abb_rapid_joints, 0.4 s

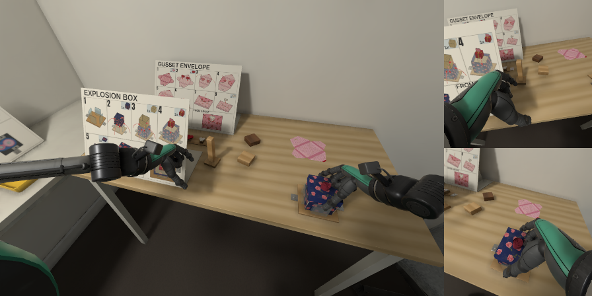R joints 60 69 -75 113 54 -34 65, 503 -173 75, 1 48 -88, 100 -2 0, 70, tips 15 -11 123, 15 104 124, 7 44 73, -10 42 64, -22 39 59. L joints -1 93 -18 134 35 -29 94, 436 223 122, 15 -49 -86, -98 -17 -8, 56, tips 15 2 124, 15 -95 125, 6 -44 74, -10 -41 66, -21 -39 60. Torso joints 266. Base. Camera 128 23 527, 71 21 -67, 26 -97 -3
T_ROB_R: MoveAbsJ [59.7,68.9,-74.6,113.4,54.3,-34.2,65.5], vmax, fine, tool0;
T_ROB_R: g_MoveTo 70.1;
T_ROB_R: Set_thumb [15.4,-10.9,123.1];
T_ROB_R: Set_index [15.0,104.5,124.1];
T_ROB_R: Set_middle [6.6,43.9,73.5];
T_ROB_R: Set_ring [-10.4,41.7,64.0];
T_ROB_R: Set_little [-21.8,39.2,58.5];
T_ROB_L: MoveAbsJ [-0.8,93.4,-17.5,133.7,34.6,-28.7,94.2], vmax, fine, tool0;
T_ROB_L: g_MoveTo 55.8;
T_ROB_L: Set_thumb [15.3,1.6,124.2];
T_ROB_L: Set_index [14.9,-94.8,125.2];
T_ROB_L: Set_middle [6.1,-43.7,74.0];
T_ROB_L: Set_ring [-9.6,-40.7,65.9];
T_ROB_L: Set_little [-21.2,-39.3,59.6];
Set_torso [266.5];
Set_base [0.0,0.0,0.0];

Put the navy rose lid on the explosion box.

T_ROB_R: MoveAbsJ [60.4,69.4,-74.1,114.1,55.4,-35.2,65.1], vmax, fine, tool0;
T_ROB_R: g_MoveTo 70.3;
T_ROB_R: Set_thumb [15.3,-11.0,123.0];
T_ROB_R: Set_index [15.0,104.7,124.4];
T_ROB_R: Set_middle [6.6,43.9,74.5];
T_ROB_R: Set_ring [-10.3,40.4,65.8];
T_ROB_R: Set_little [-21.4,39.2,58.8];
T_ROB_L: MoveAbsJ [-0.8,93.5,-17.6,133.7,34.5,-28.7,94.4], vmax, fine, tool0;
T_ROB_L: g_MoveTo 55.7;
T_ROB_L: Set_thumb [15.4,1.0,124.2];
T_ROB_L: Set_index [15.0,-94.3,125.1];
T_ROB_L: Set_middle [6.1,-43.7,73.2];
T_ROB_L: Set_ring [-9.7,-40.7,65.3];
T_ROB_L: Set_little [-20.7,-39.3,58.8];
Set_base [0.1,-0.1,0.0];
